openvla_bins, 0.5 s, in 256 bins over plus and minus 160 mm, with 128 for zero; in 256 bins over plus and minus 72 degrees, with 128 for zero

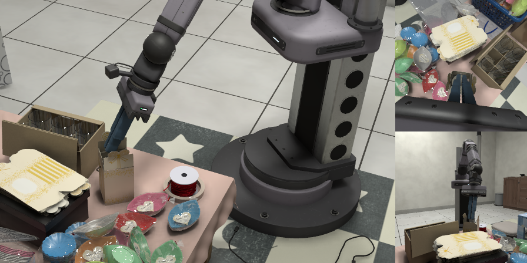R -203 34 1549, -44 79 43, -30 -58 76, 5. Camera 1091, 5 -81 -58

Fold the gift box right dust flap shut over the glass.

97 140 125 128 128 128 15
